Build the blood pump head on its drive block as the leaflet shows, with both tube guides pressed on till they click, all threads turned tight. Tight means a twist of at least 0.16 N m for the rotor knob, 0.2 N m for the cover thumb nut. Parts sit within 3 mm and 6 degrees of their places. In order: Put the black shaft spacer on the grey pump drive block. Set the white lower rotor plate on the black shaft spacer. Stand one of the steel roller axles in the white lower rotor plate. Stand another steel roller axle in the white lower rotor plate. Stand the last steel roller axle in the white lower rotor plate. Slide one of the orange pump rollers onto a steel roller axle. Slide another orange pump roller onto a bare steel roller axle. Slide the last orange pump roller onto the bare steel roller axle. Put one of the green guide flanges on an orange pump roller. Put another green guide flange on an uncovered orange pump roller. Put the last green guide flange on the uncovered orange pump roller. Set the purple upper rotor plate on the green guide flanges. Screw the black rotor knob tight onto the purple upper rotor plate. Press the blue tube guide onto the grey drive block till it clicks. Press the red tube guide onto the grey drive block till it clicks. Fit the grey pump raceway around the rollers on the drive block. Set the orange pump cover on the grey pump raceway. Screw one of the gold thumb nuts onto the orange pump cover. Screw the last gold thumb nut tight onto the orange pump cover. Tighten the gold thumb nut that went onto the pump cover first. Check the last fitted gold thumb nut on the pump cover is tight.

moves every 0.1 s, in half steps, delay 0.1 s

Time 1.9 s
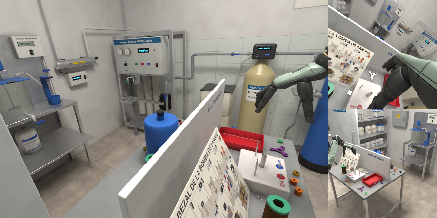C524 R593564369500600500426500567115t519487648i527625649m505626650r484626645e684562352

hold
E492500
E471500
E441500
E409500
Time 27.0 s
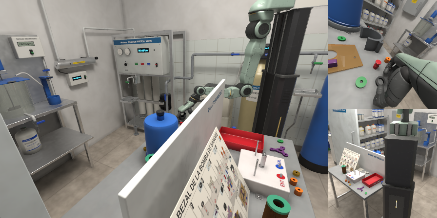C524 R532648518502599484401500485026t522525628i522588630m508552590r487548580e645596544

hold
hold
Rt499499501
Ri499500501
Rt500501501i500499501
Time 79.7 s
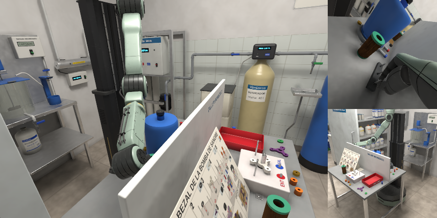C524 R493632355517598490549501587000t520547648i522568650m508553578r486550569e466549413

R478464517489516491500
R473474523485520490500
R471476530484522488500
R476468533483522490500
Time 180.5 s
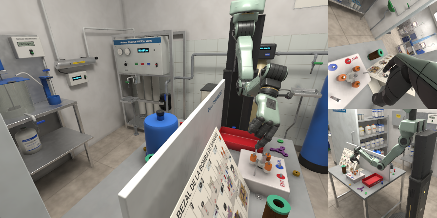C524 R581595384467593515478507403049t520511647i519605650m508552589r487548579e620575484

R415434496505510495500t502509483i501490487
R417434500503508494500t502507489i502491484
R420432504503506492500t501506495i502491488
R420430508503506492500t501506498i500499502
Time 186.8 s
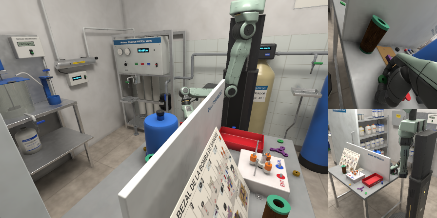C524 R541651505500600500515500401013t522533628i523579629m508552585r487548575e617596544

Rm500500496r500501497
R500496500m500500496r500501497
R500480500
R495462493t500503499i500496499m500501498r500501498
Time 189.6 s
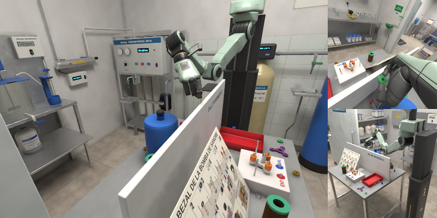C524 R534561411526596509502509400013t522534629i523578630m508553578r487550570e567549489

R571512425523508523500
R577532436523508525500
R580546446522506528500
R579560454517504526500
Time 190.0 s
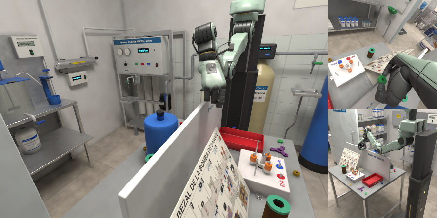C524 R549565396509596526494526404013t522534629i523578630m508553578r487550570e580546473

R576570464511502523500
R569578473502502520500
R562582480494500515500
R559586487487498508500
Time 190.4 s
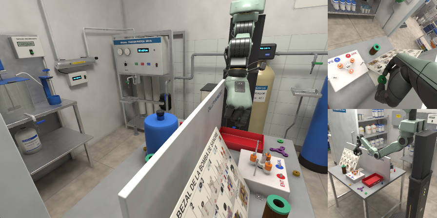C524 R565581389494595532487531406013t522534629i523578630m508553578r487550570e597553469

R557588491482498502500
R556588499478498499500
R557586505475498495500
R556580511475498491500
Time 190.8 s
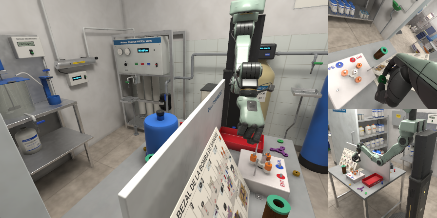C524 R578601387492598518488517402013t522534629i523578630m508553578r487550570e607569479

R550572514474500489500
R538562513481500490500
R521550509489500493500
R508534503
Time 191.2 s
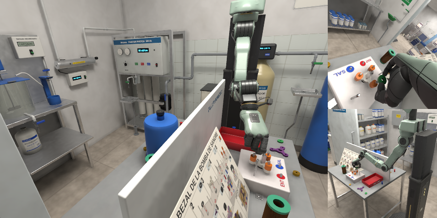C524 R588616388499600502489502401013t522534629i523578630m508553578r487550570e614582495

R502516502
R500504500498500500500
R498498500
hold
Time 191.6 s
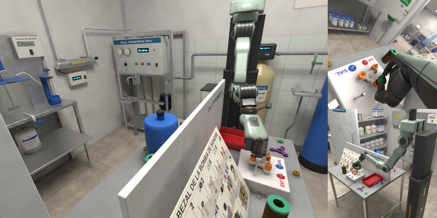C524 R589619389499600500489500401013t522534629i523578630m508553578r487550570e615583498

hold
R498502500502500498500
R498504500
R498506500
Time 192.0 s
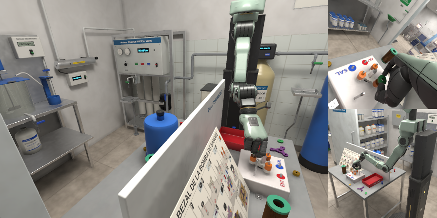C524 R588619389500600501489501401013t522534629i523578630m508553578r487550570e615583497

R500508500
R500508500
R500510500
R500514500
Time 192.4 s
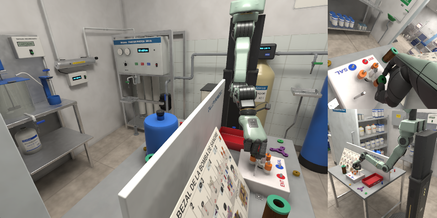C524 R588621389500600501489501401013t522534629i523578630m508553578r487550570e615583497

R500516500
R500512500
R500506500
R500502500
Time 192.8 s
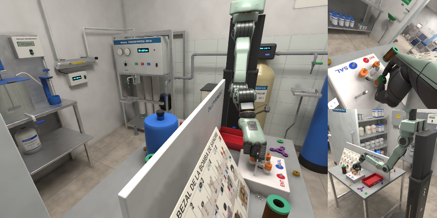C524 R588624389500600501489501401013t522534629i523578630m508553578r487550570e615584498

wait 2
Rt500501500i500498500
Rt500501500i500499500
Rt500499500i500501500
hold
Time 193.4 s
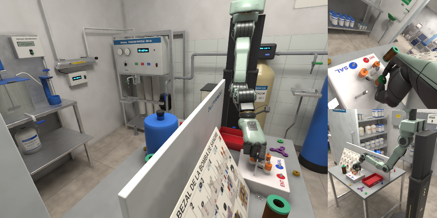C524 R588624389500600501489501401013t522533629i523578630m508553578r487550570e615584498

Rt500498499i500501499
Rt500498500i500501500
Rt500494500i499505500m500500501r500500501
Rt500495500i499506500m500499505r500499505
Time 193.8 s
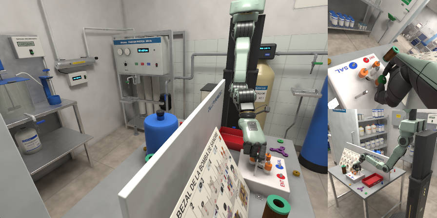C524 R588624389500600501489501401016t522531628i523580630m508553578r487550570e615584498

Rt500497500m500500507r500499506
Ri500502500m500500507r500499506
Rm500500506r500499505
Rm500500504
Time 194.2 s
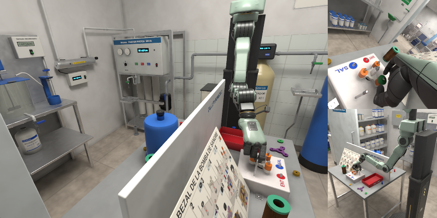C524 R588624389500600501489501401023t522527629i522586630m508553585r487549576e615584498

hold
Rm500500501r500500501
Rm500500501
R500488500
R500468500
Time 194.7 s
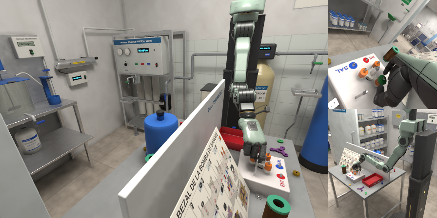C524 R588624389500600501489501401023t522527629i523586630m508552589r487548579e615584498

R491446495506500501500
R476432487515500504500
R464420482523498505500
R458412483529498504500
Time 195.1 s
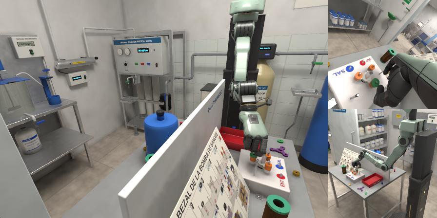C524 R586613388499600506489505401023t522527629i523586630m508552590r487548579e613580492

R454406488531498502500
R453404496526498499500
R450404506519496494500
R443408515514496486500
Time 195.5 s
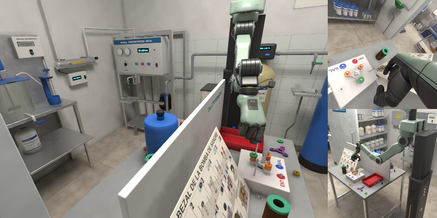C524 R576593386497596526490526404023t522527629i523586630m508552590r487548579e604563474

R438414524505494479500
R431422531497492474500
R428434537490490471500
R431446541482490470500
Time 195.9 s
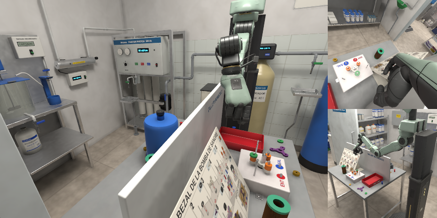C524 R563574391509595531499531405023t522527629i523586630m508552590r487548579e590549469

R435456544478490472500
R439464548475490475500
R442472550473490477500
R442480556471490479500
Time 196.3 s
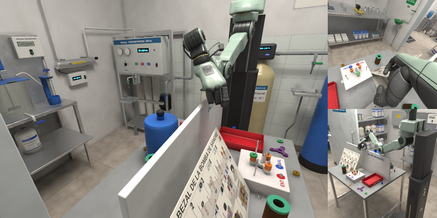C524 R549563400527595517512514402023t522527629i523586630m508552590r487548579e574545478

R445492559469490482500
R447506563468490484500
R452524568468488490500
R459544572469486496500
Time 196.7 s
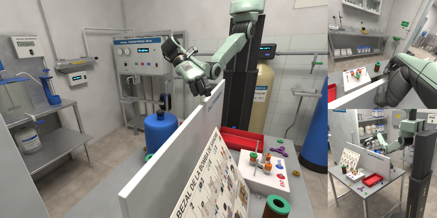C524 R537561412539592498521489403023t522527629i523586630m508552590r487548579e564549491

R468564570472482499500
R480580567476478505500
R491588560481476508500
R498592553485476512500
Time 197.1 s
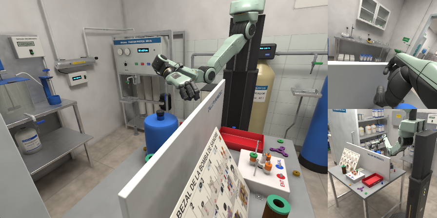C524 R529574427541590483534468412023t522527629i523586630m508552590r487548579e562558504

R502594546490476515500
R501598542494478515500
R498598536496480517500
R496598533500484520500
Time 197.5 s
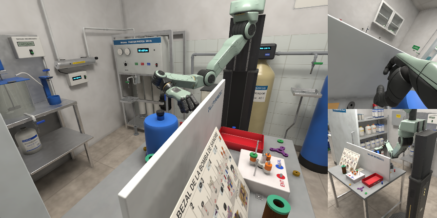C524 R529595438535592481552464423023t522527629i523586630m508552590r487548579e564563510

R490598532505490522500
R486598530509492523500
R482596531513494525500
R480594533515494524500
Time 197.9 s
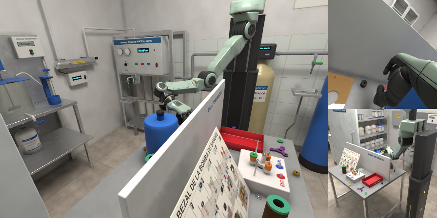C524 R526618446522597486564475428023t522527629i523586630m508552590r487548579e567566512

R478588533515494524500
R480578531513494523500
R485566524510494519500
R492552515507496511500
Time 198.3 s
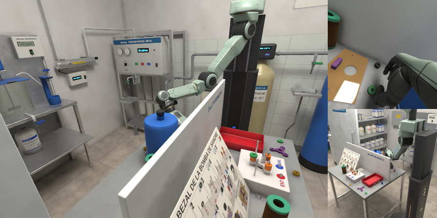C524 R521638453505600497570494429023t522527629i523586630m508552590r487548579e568567512

R495534507
R498514502500500504500
hold
hold
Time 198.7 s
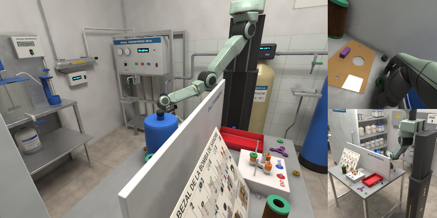C524 R519646456500600500572500431023t522527629i523586630m508552590r487548579e567567512

hold
R500510500
R500520498
R500522498
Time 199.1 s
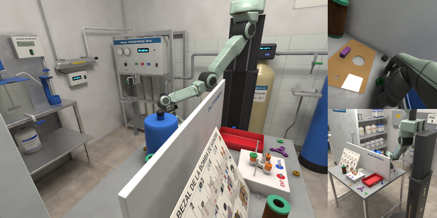C524 R520647456500600500572500431023t522527629i523586630m508552590r487548579e568567512

R500520498
hold
R498504500
Ri499501501
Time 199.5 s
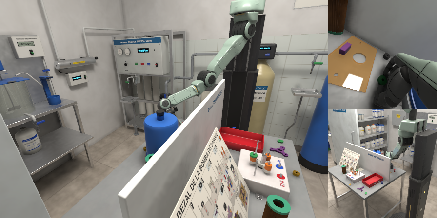C524 R520650455500600500572500431023t522527629i523585629m508552590r487548579e566564511

Ri499501502
R500504502t500502500i500500501
Rt500505500i500496501
hold
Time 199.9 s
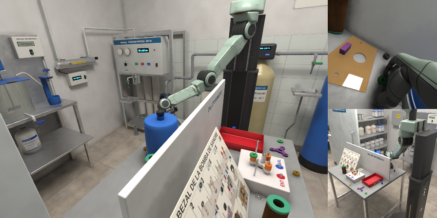C524 R519650455500600500572500431023t522527629i522585630m508552590r487548579e565564511

Ri500496501
Rt500502500i500496501
Ri500496501
Rt500502500i500496501
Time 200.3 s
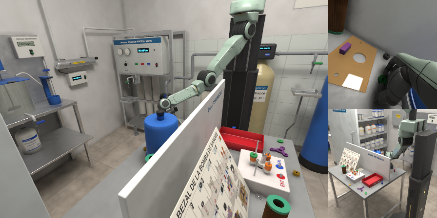C524 R520650455500600500572500431016t522532629i523581630m508552590r487548579e566564511

Rt500498500i500500501
Rt500501499i500499500m500500498r500500499
Rt500502498i500498499m500499496r500500496
Rt500504499
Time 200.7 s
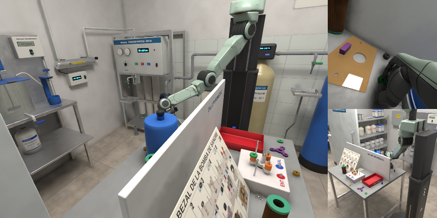C524 R519650455500600500572500431015t522532628i523578630m508552588r487548579e566564511

Ri500497500m500500496r500500496
Rm500500496r500500497
Rm500500496r500500497
Rt501503499m500500496r500501497
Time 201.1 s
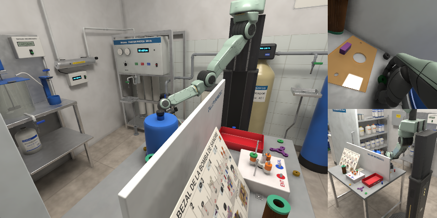C524 R519650455500600500572500431013t522534628i523578630m508552583r487548574e566565511

R500502500i501496499m500500497r500501497
R500490500
R500472500500502498500m500501498r500501498
R498448498498506498500
